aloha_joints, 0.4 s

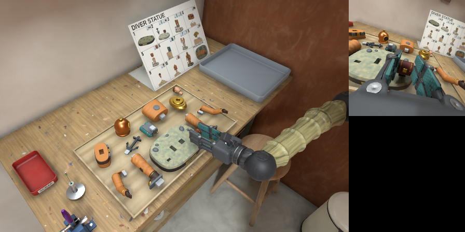R joints 55 53 100 138 -15 82 85, 672 -137 82, 98 2 -21, 2 -100 0, 35. Torso joints 569. Base. Camera 373 309 725, 47 -50 -73, -71 -71 3
[0.957, 0.924, 1.745, 2.412, -0.259, 1.433, 1.485, 0.31, 0.569, 0.000, 0.000, 0.000]

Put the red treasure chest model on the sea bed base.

[0.944, 0.925, 1.736, 2.403, -0.285, 1.423, 1.502, 0.01, 0.569, 0.000, 0.000, 0.000]
